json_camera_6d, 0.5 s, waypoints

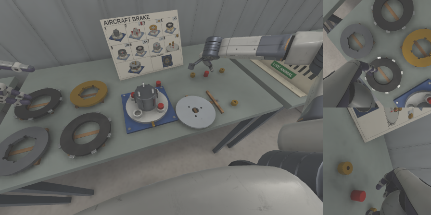R 266 -232 693, 55 36 75, -29 -76 58, 31, tips 15 15 125, 15 79 125, 7 44 74, -10 40 66, -21 40 60. L -365 -60 330, 73 21 65, 62 -61 -49, 96, tips 15 12 123, 24 -105 124, 6 -106 125, -10 -40 66, -22 -39 60. Base. Head -17 53. Camera 479, 0 -61 -80
{"right": {"position": [0.266, -0.232, 0.693], "rotation": [-0.782, 0.540, 0.312, -0.292, -0.759, 0.582], "gripper": 0.031, "thumb": [0.015, 0.015, 0.125], "index": [0.015, 0.079, 0.125], "middle": [0.007, 0.044, 0.074], "ring": [-0.010, 0.040, 0.066], "little": [-0.021, 0.040, 0.060]}, "left": {"position": [-0.365, -0.060, 0.330], "rotation": [-0.292, -0.760, 0.581, 0.615, -0.614, -0.494], "gripper": 0.096, "thumb": [0.015, 0.012, 0.123], "index": [0.024, -0.105, 0.124], "middle": [0.006, -0.106, 0.125], "ring": [-0.010, -0.040, 0.066], "little": [-0.022, -0.039, 0.060]}, "base": [0.000, 0.000, 0.000], "head": [-0.303, 0.920]}

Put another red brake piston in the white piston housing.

{"right": {"position": [0.266, -0.222, 0.705], "rotation": [-0.794, 0.523, 0.310, -0.279, -0.767, 0.578], "gripper": 0.023, "thumb": [0.015, 0.020, 0.125], "index": [0.015, 0.074, 0.125], "middle": [0.007, 0.043, 0.073], "ring": [-0.010, 0.040, 0.066], "little": [-0.022, 0.039, 0.059]}, "left": {"position": [-0.365, -0.060, 0.330], "rotation": [-0.292, -0.760, 0.580, 0.615, -0.614, -0.494], "gripper": 0.096, "thumb": [0.015, 0.012, 0.123], "index": [0.023, -0.106, 0.124], "middle": [0.006, -0.106, 0.125], "ring": [-0.010, -0.040, 0.066], "little": [-0.021, -0.039, 0.060]}, "base": [0.000, -0.001, 0.000], "head": [-0.303, 0.920]}
